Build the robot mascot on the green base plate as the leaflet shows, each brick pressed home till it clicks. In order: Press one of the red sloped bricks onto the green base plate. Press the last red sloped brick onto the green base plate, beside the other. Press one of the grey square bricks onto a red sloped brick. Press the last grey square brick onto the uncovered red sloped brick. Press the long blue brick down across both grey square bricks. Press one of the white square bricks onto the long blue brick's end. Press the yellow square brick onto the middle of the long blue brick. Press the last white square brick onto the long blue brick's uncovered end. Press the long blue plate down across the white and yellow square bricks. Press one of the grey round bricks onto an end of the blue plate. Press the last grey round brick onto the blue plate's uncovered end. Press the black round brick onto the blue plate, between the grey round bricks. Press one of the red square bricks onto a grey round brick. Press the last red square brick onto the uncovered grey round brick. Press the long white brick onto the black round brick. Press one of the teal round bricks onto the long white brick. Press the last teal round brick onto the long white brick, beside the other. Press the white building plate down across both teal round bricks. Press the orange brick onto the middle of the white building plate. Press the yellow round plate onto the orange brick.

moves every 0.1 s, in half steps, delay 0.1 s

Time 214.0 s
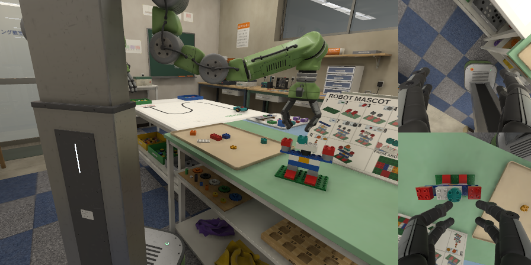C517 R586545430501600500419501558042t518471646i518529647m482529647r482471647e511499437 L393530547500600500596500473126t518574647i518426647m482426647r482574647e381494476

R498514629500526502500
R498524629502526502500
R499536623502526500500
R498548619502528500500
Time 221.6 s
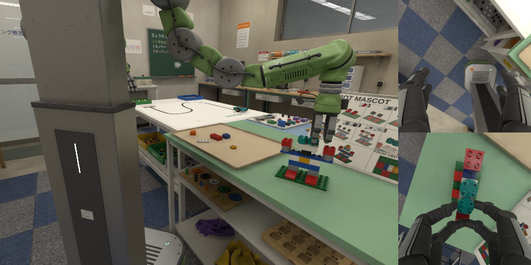C517 R597553411500600500540500592025t518482646i518523646m482506641r482495641e524503429 L393530547500600500596500473126t518574647i518426647m482426647r482574647e381494476

R492524502
R492524502
R492526502
R492524502500500502500t500519492i500471489m500486493r500513493
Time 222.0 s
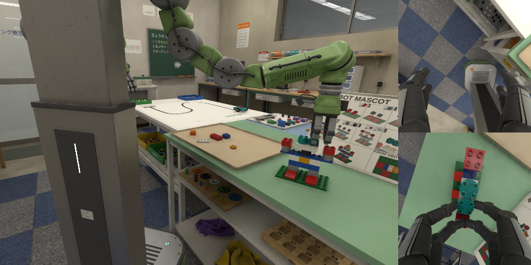C517 R597554411500600500540500592025t518482646i518523646m482506641r482495641e524503429 L392530547500600500596500473126t518574647i518426647m482426647r482574647e381494476

R494514501t500507498i500490498m500495498r500505498
R494506501500500500500t500499500i500500501m500501500r500499500
R496500501t500499500i500501500m500501500r500499500
R498496500t500498500i500501500m500501500r500499500
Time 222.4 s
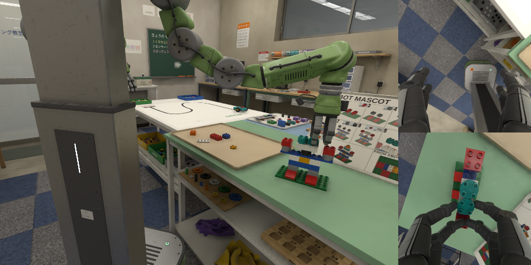C517 R597554411499600501540500592029t518480646i518525647m482507642r482493642e524503429 L393530547500600500596500473126t518574647i518426647m482426647r482574647e381494476

Rt500498500i500501500m500502500r500498500
Rt500495500i500505500m500508501r500492501
Rt500492500i500508500m500516503r500483503
Rt500494500i500506500m500516504r500483504
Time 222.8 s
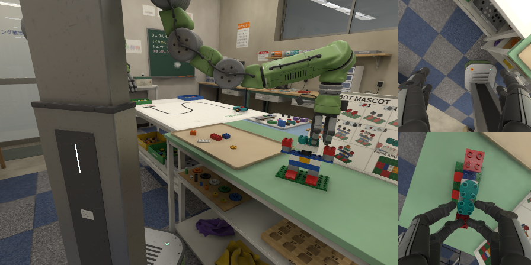C517 R597554411500600500540500592035t518476646i518528647m482512642r482489642e524503429 L393530547500600500596500473126t518574647i518426647m482426647r482574647e381494476

Ri500502500m500513503r500487503
Rr500492502
Rt500493503i500505502m500510503r500490503
Rt500482504i500519503m500523504r500477504
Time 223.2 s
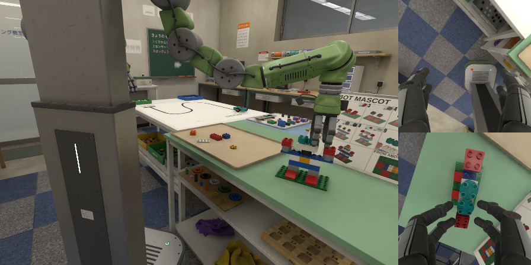C517 R597554411500600500540500592044t518471646i518532647m482527646r482473646e524503429 L393530547500600500596500473126t518574647i518426647m482426647r482574647e381494476

Rt500465502i500529502m500537502r500465502
Rt500464498i500535498m500536498r500466498
Rt501477497i500526497m500526496r500473496
Rt501488497i500514497
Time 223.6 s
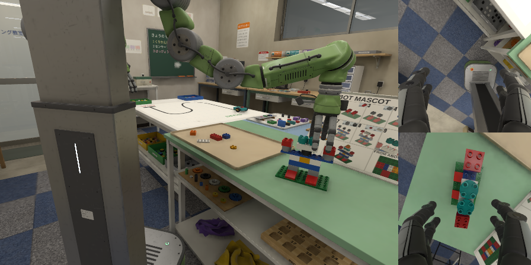C517 R597554411500600500540500592122t518431648i518569648m482569648r482433648e524503429 L393530547500600500596500473126t518574647i518426647m482426647r482574647e381494476

Rt500494499
Rt500496499
hold
R496494501t500504500i500498500m500497500r500503500
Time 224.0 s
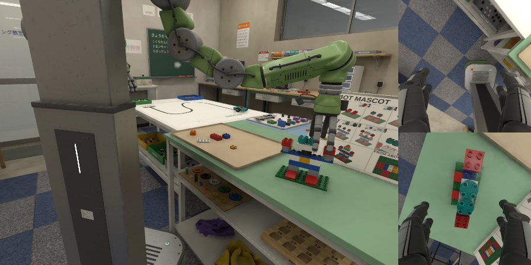C517 R597554411500600500540500592126t518425647i518574647m482574647r482426647e524503429 L393530547500600500596500473126t518574647i518426647m482426647r482574647e381494476

R495476503t500510500i500492500m500491500r500509500
R488458509t500512500i500488500m500488500r500512500
R466456532500496500500t500510500i500489500m500489500r500511500
R440466557500492500500t500507500i500489500m500489500r500511500
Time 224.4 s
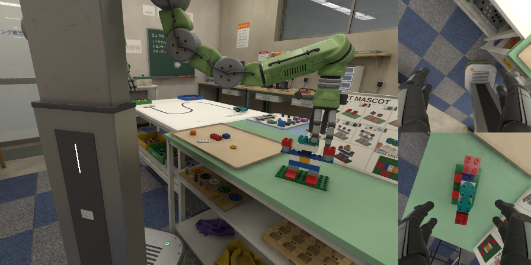C517 R594547414500600500539500592108t518438647i518562647m482561647r482438647e521502431 L393530547500600500596500473126t518574647i518426647m482426647r482574647e381494476

R420482580500490500500t500506500i500489500m500489500r500511500
R408494590500490502500t500505500i500489500m500489500r500511500
R403500596500490502500t500506500i500489500m500489499r500511500
R403502596500488502500t500507499i500489495m500488494r500511495
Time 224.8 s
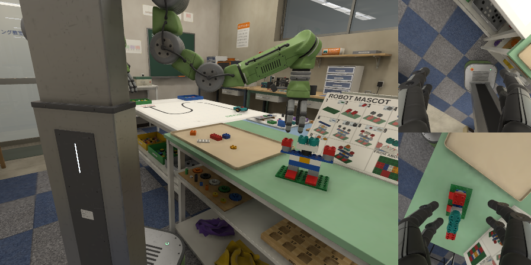C517 R576545432501600500533500595088t518445647i518549647m482548647r482451647e503507439 L393530547500600500596500473126t518574647i518426647m482426647r482574647e381494476

R406508597500488502500t500508500i500489491m500488490r500511491
R408514599501488504500t500509499i500488485m500487485r500512485
R410526600501488504500t500509495i500489488m500490489r500511488
R414536599501488504500t500509492i500496493m500497494r500504493
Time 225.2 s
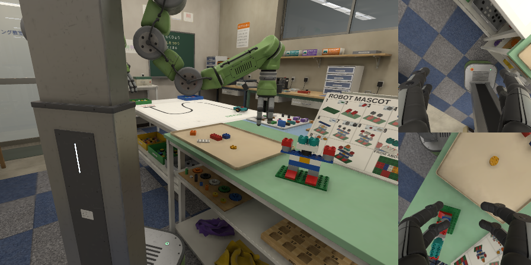C517 R560546450501600499525501597063t518455646i518534635m482533634r482466635e489510443 L393530547500600500596500473126t518574647i518426647m482426647r482574647e381494476

R418546599502490502500t500509489i500497498m500498499r500503498
R422552598502490502500t500511489i500499499
R420554596502488502500t500510498i500492498m500492498r500508498
R415552591502488502500t500497504i500499500m500499500r500501500
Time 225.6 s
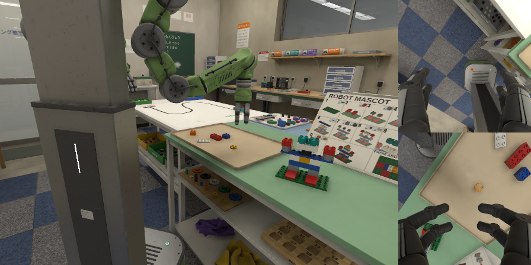C517 R543556471501600499518501598046t518468633i518530631m482529631r482470631e476517443 L393530547500600500596500473126t518574647i518426647m482426647r482574647e381494476

R408552586502488502500t500498500m500501500
R402550581502488502500t500501495
R405548575502488502500t500504494i500501500
R412544569502490502500t500503498i500493498m500493498r500507498
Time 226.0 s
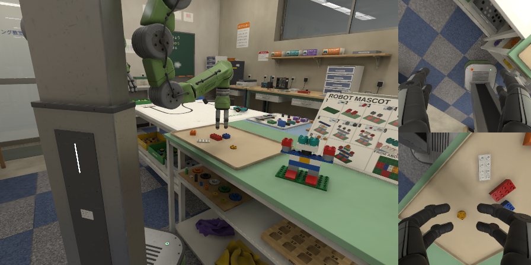C517 R521568490501600499508501600043t518470632i518529631m482529631r482471631e469522436 L393530547500600500596500473126t518574647i518426647m482426647r482574647e381494476

R424538559502492502500t500499499i500500499m500501500r500500499
R436530548502494502500t500501499i500501500m500501500r500499500
R452524536502496502500
R466516525502496502500i500502501
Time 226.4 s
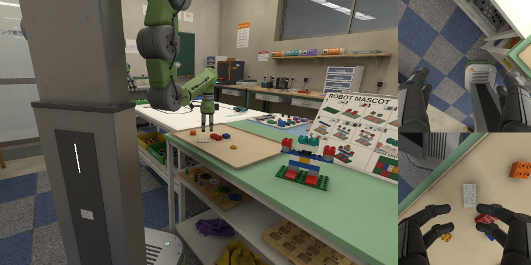C517 R509574500501600498503502600041t518470631i518528630m482528630r482472630e470524435 L393530547500600500596500473126t518574647i518426647m482426647r482574647e381494476

R482508512
R493502504
hold
hold
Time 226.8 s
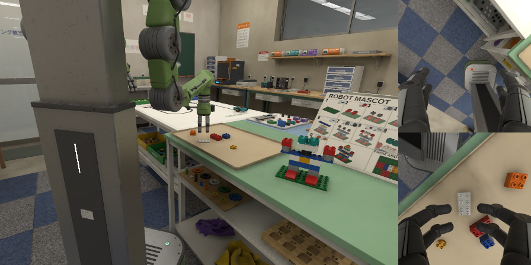C517 R506576503500600499502501600042t518471630i518529631m482528630r482472630e471524435 L393530547500600500596500473126t518574647i518426647m482426647r482574647e381494476

hold
hold
hold
R502500498
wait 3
R497518496502500500500
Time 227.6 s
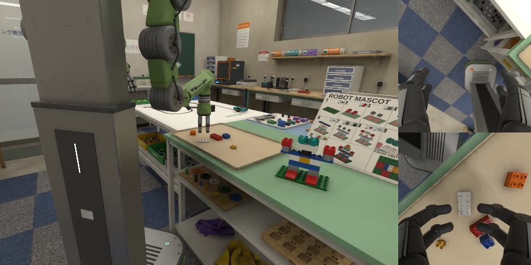C517 R506576503500600499502501600042t518471630i518529631m482528630r482472630e471524435 L393530547500600500596500473126t518574647i518426647m482426647r482574647e381494476

R497538496
R497548496
R500548498
R500538498
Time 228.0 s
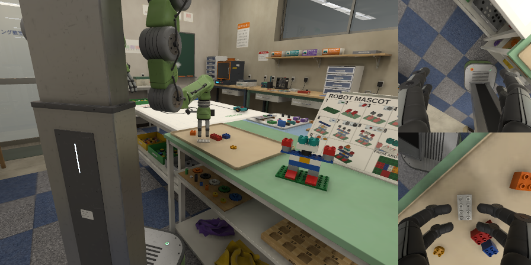C517 R506582502500600500502500600042t518471630i518529631m482528630r482472630e470524434 L393530547500600500596500473126t518574647i518426647m482426647r482574647e381494476

R500526498
R500518498
R500512498t500503500i500497500m500498500r500503500
R500506500t500506500i500495500m500495500r500505500
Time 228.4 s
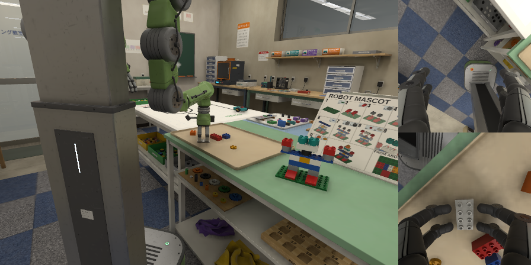C517 R506590502500600500502500600042t518471630i518529631m482528630r482472630e470525434 L393530547500600500596500473126t518574647i518426647m482426647r482574647e381494476

Ri500495500
Ri500495500m500495500r500505500
Ri500495500m500495500r500505500
Rt500501500i500495500
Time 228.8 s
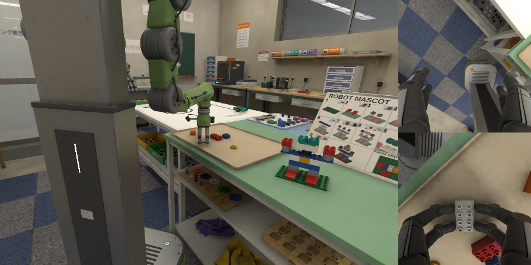C517 R506590503500600500502500600031t518477630i518524630m482523630r482477630e470525434 L393530547500600500596500473126t518574647i518426647m482426647r482574647e381494476

Rt500502500i500501500m500501500r500499500
Rt500500499i500498499m500498499r500503499
Rt500501498i500495497m500494497r500506497
Rt500501499m500494498
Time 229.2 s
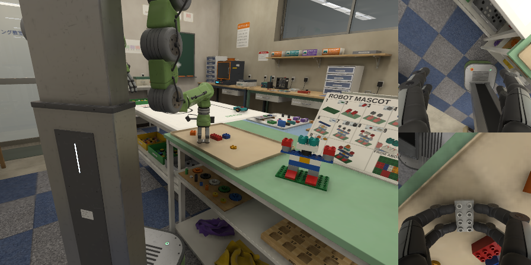C517 R506590503501600500502500600028t518477630i518521630m482522630r482478630e470525434 L393530547500600500596500473126t518574647i518426647m482426647r482574647e381494476

Ri500495498r500505498
Ri500497499m500496499
hold
Ri500497500
hold
R500498498
R500488498
R501474496
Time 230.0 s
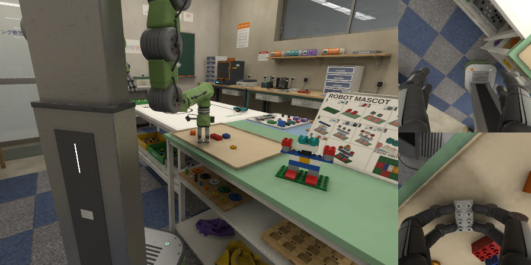C517 R506590503501600500502500600027t518477630i518520630m482521630r482479630e470525434 L393530547500600500596500473126t518574647i518426647m482426647r482574647e381494476

R507452493
R516438480500502500500
R536434458500508502500
R556438437500514500500
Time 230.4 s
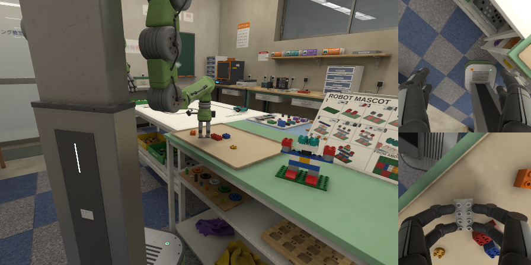C517 R507581501500600501503499600026t518478630i518520630m482520630r482479630e470524433 L393530547500600500596500473126t518574647i518426647m482426647r482574647e381494476

R572448422498516500500
R580454412498516500500
R584454411498516500500
R582450414498518498500
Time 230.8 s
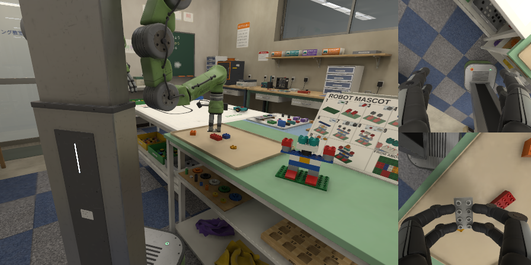C517 R521569486499600501513499599026t518478630i518520630m482520630r482479630e466523434 L393530547500600500596500473126t518574647i518426647m482426647r482574647e381494476

R579444418498518498500
R580438420498518498500
R580434420496518499500
R580432420496516499500
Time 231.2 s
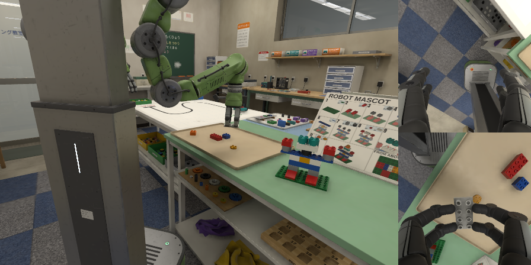C517 R538558469500600502525498597026t518478630i518520630m482520630r482479630e471520440 L393530547500600500596500473126t518574647i518426647m482426647r482574647e381494476

R580432422498516500500
R582436422498518500500
R588448421498518498500
R594462421498516498500
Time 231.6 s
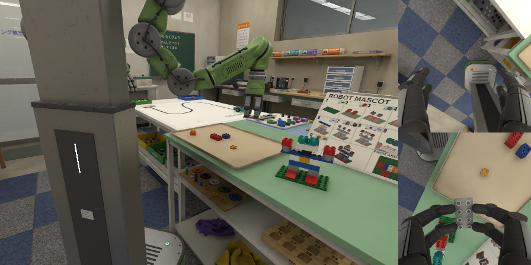C517 R555544453499600501537499593026t518478630i518520630m482520630r482479630e484509443 L393530547500600500596500473126t518574647i518426647m482426647r482574647e381494476

R598480423498516498500
R600496422500518498500
R595508427500516498500
R586514433500514498500
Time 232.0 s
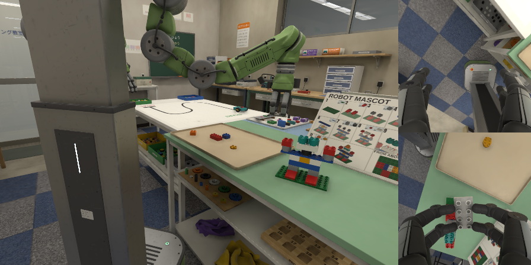C517 R575540437499600501548500588026t518478630i518520630m482520630r482479630e504504440 L393530547500600500596500473126t518574647i518426647m482426647r482574647e380494476

R570516445497512496500
R558514453497510496500
R542510465499508496500
R530508475
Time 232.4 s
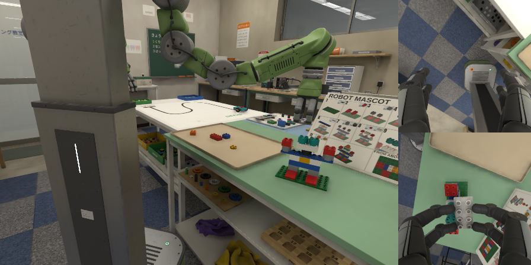C517 R593544425499600501556500583026t518478630i518520630m482520630r482479630e521503435 L393530547500600500596500473126t518574647i518426647m482426647r482574647e380494476

R516504487
hold
hold
hold
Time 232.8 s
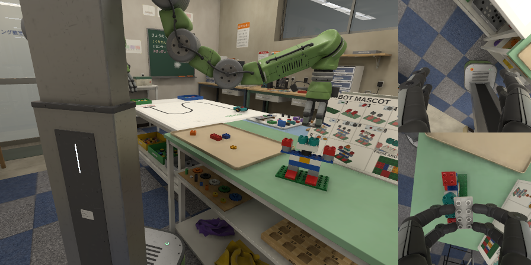C517 R596545422500600501557500582026t518478630i518520630m482520630r482479630e523503434 L393530547500600500596500473126t518574647i518426647m482426647r482574647e381494476

hold
hold
R496498501
hold
hold
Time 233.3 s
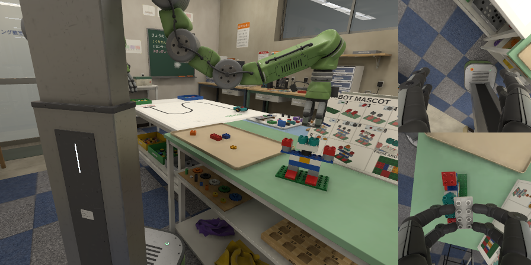C517 R596545422500600501557499582026t518478630i518520630m482520630r482479630e523503434 L393530547500600500596500473126t518574647i518426647m482426647r482574647e381494476

hold
R490500484500502500500
R481502467498504500500
R478502462
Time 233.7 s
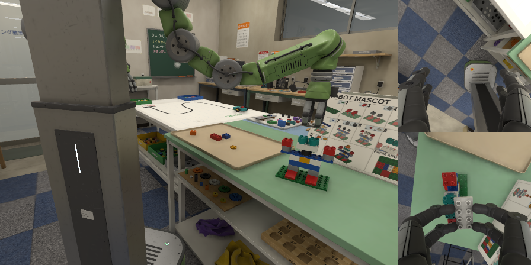C517 R595545422500600500558500582026t518478630i518520630m482520630r482479630e522504434 L393530547500600500596500473126t518574647i518426647m482426647r482574647e381494476

R479504466500502500500
R485514477500502500500
R494524491
R498528500
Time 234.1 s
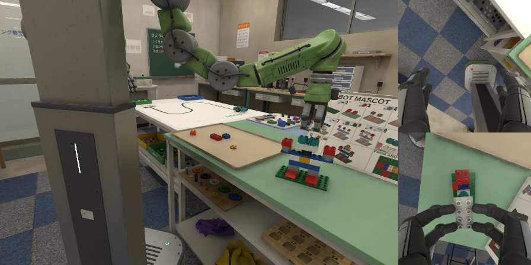C517 R591547415500600500559500580026t518478630i518520630m482520630r482479630e519506431 L393530547500600500596500473126t518574647i518426647m482426647r482574647e381494476

R500524502
R500516500
R500508500
R496502501
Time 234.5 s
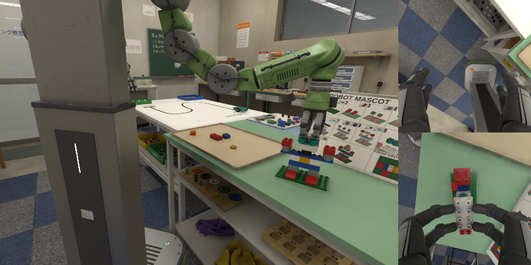C517 R592552415500600500559500581026t518478630i518520630m482520630r482479630e519507432 L393530547500600500596500473126t518574647i518426647m482426647r482574647e381494476

R492500502
R492500500
R493500497
R497500495
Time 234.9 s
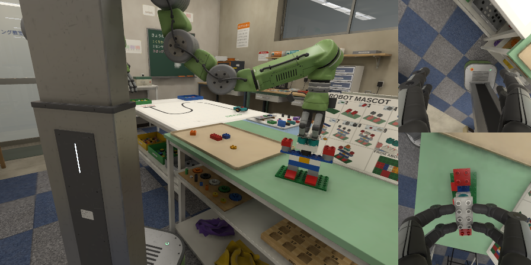C517 R591552415500600500559500581026t518478630i518520630m482520630r482479630e518508432 L393530547500600500596500473126t518574647i518426647m482426647r482574647e381494476

R499500494
R503500495
R504500499
R503500504
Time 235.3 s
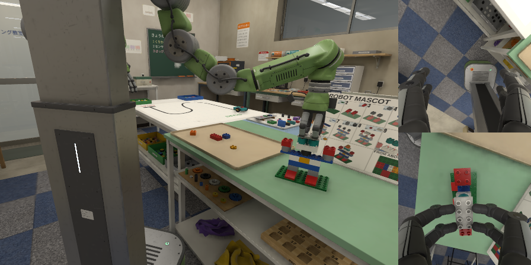C517 R591552414500600500559500580026t518478630i518520630m482520630r482479630e518508431 L393530547500600500596500473126t518574647i518426647m482426647r482574647e381494476

R499500504
R496500503
R494502499
hold
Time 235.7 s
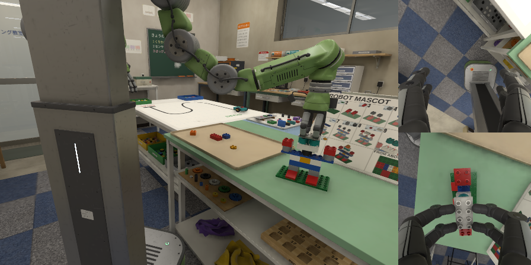C517 R592552415500600500559500580026t518478630i518520630m482520630r482479630e519507432 L393530547500600500596500473126t518574647i518426647m482426647r482574647e381494476

R496502499
hold
Ri500497498m500496498
Rt500502499i500495497m500494497r500507498
Rt500507497i500488494m500487494r500514494
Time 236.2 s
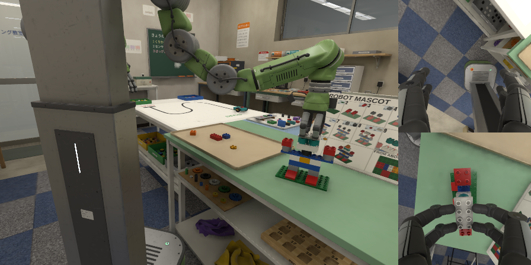C517 R592553415500600500559500580026t518478630i518520630m482520630r482479630e519508432 L393530547500600500596500473126t518574647i518426647m482426647r482574647e381494476

R498504498t500512494i500481489m500480489r500521489
R496506499t500513494i500480489m500479488r500522488
R496510499
R494518501
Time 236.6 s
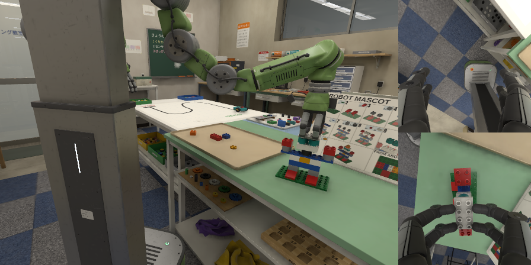C517 R592553415500600500559500581026t518478630i518520630m482520629r482479630e518508432 L393530547500600500596500473126t518574647i518426647m482426647r482574647e380494476

R494526501
R492534500
R490536500501502504500
R490536502
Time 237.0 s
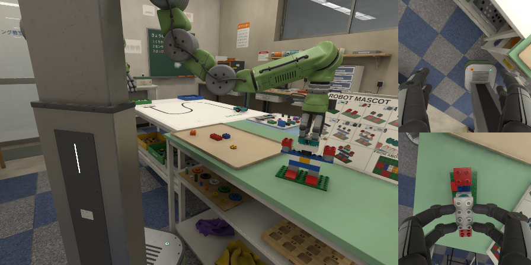C517 R592554415501600499559500581026t518478629i518520629m482521629r482479629e518508432 L392530547500600500596500473126t518574647i518426647m482426647r482574647e381494476

R492534502t500509495i500484492m500484492r500517492
R494522501t500503499i500494498m500494498r500506498
R496508501500500502500t500500501i500500501m500500501r500500501
R496500501t500498501i500501501m500501501r500499501
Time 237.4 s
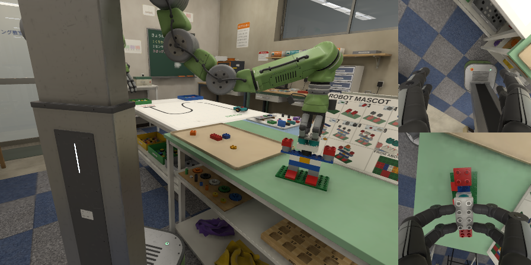C517 R592554415500600499559500580026t518478629i518520629m482521629r482479629e519508432 L392530547500600500596500473126t518574647i518426647m482426647r482574647e381494476

R498496498i500502501m500502501r500498501
R498496498t500497500i500503500m500503500r500497500
Rt500494500i500508500m500507500r500493500
Ri500507501m500506501r500494501
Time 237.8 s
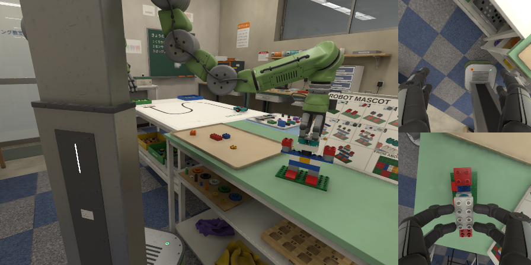C517 R592554415500600499559501580031t518475630i518522630m482523629r482477630e518508432 L393530547500600500596500473126t518574647i518426647m482426647r482574647e381494476

R498496500t500497501
Rm500502501
R498494500
R496478501
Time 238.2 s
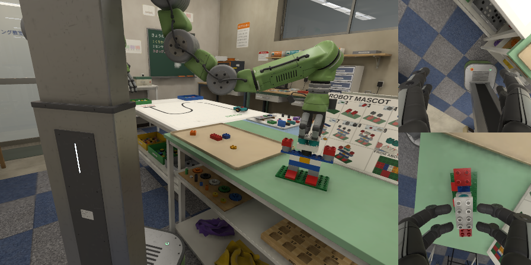C517 R591553415500600499559501580041t518471630i518528631m482528630r482472631e518508432 L393530547500600500596500473126t518574647i518426647m482426647r482574647e380494476

R493460506m500501500
R475454528500498500500
R454458552500494500500
R434474577500490500500
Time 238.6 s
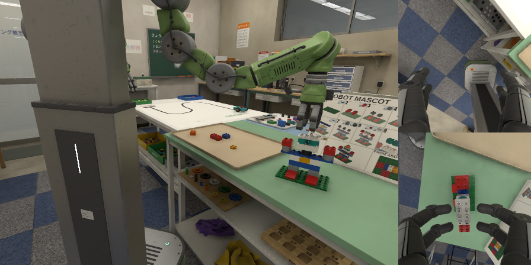C517 R588546419500600499559500581041t518471630i518528631m482529630r482471631e517506433 L393530547500600500596500473126t518574647i518426647m482426647r482574647e381494476

R423490593500488502500
R419502601500488502500
R419508601502488502500
R418516599502488502500
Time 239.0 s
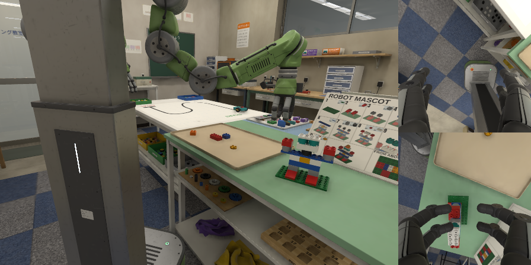C517 R573544438501600499552500586041t518471631i518528631m482529630r482471631e502509440 L393530547500600500596500473126t518574647i518426647m482426647r482574647e381494476

R418524599501488504500
R420530596501488504500
R420536596502488502500
R420538596502488502500
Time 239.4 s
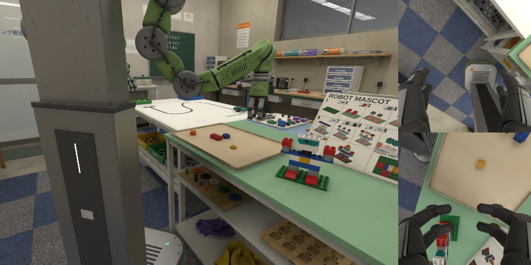C517 R556548458501600499544501590041t518471631i518528631m482529630r482471631e487513444 L393530547500600500596500473126t518574647i518426647m482426647r482574647e381494476

R420536596502488502500
R420536596502488502500
R420536596502488502500
R420536596502488502500
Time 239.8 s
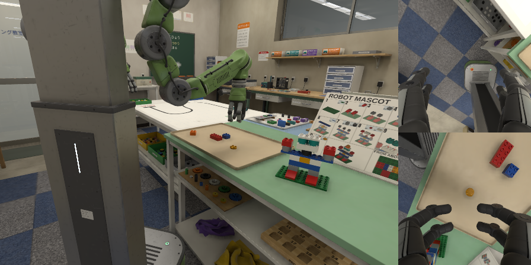C517 R537557481501600499535501594041t518471631i518528631m482529630r482471631e476521443 L393530547500600500596500473126t518574647i518426647m482426647r482574647e381494476

R420536596502488502500
R420536596502488502500
R420536596502488502500
R422534596502488502500
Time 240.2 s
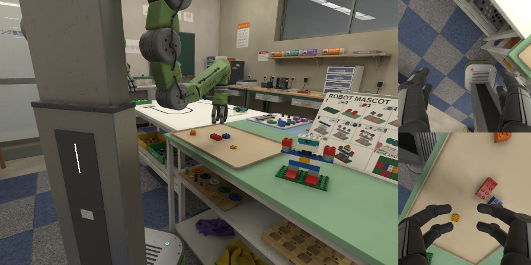C517 R523564499501600499528501596041t518471631i518529631m482529630r482471631e475524443 L393530547500600500596500473126t518574647i518426647m482426647r482574647e381494476

R421534594502488502500
R424532589502490502500
R431528582502490502500
R441524569504490501500
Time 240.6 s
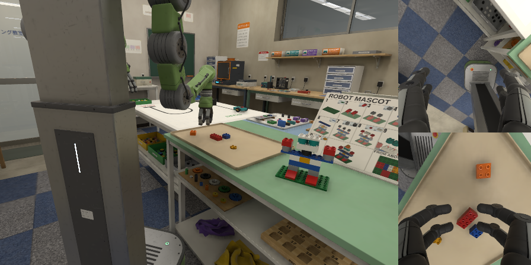C517 R507571518501600498521502598041t518471631i518529631m482529630r482471631e477525449 L393530547500600500596500473126t518574647i518426647m482426647r482574647e381494476

R452520557504492501500
R464514544
R474510532502498502500
R485506515
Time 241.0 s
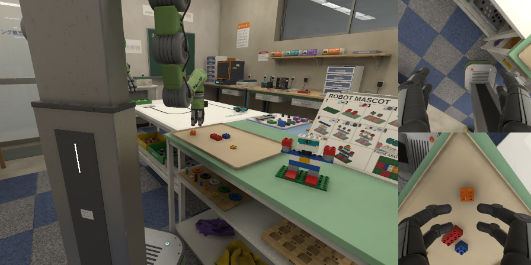C517 R498575529501600499516501599041t518471631i518529631m482529630r482471631e478525456 L393530547500600500596500473126t518574647i518426647m482426647r482574647e380494475

hold
hold
hold
hold
